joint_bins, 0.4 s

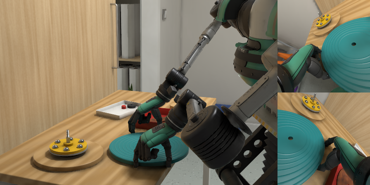R joints 55 98 -100 127 9 -30 88, 325 -364 816, 1 7 -100, 99 -11 0, 81, tips 9 0 124, 20 95 125, 6 97 126, -10 40 66, -22 39 59. L joints 51 9 -96 104 7 -91 100, 328 -118 812, 2 -8 -100, -100 -2 -2, 56, tips 9 2 124, 11 -94 125, 6 -44 74, -10 -40 66, -21 -39 60. Torso joints 307. Base. Camera 416 921 1292, -5 -97 -25, -100 5 -1

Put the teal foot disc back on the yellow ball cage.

128 128 127 128 126 128 131 205 128 131 128 128 127 128 128 128 127 128 128 127 129 128 126 128 129 128 129 128 130 127 142 131 127 128 130 128 128 128 128 128 128 128 128 128 128 128 128 128 128 128
